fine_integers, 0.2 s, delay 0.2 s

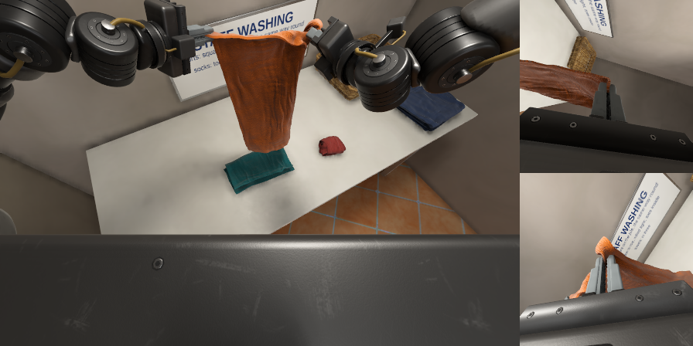R 579 -114 564, 92 35 -19, 10 -66 -75, 5. L 579 118 570, 79 -54 -29, 24 -16 96, 3. Base. Head 0 63. Camera 118 5 817, 45 0 -89, 0 -100 0
57870,-11436,56431,-19223,4860,-13340,546,57929,11842,56968,17012,8995,6620,275,0,0,0,-1,10988

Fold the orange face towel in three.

57426,-11986,56555,-19184,4881,-13360,381,57533,11253,57215,17048,8955,6686,0,1339,-93,-1467,-22,10985
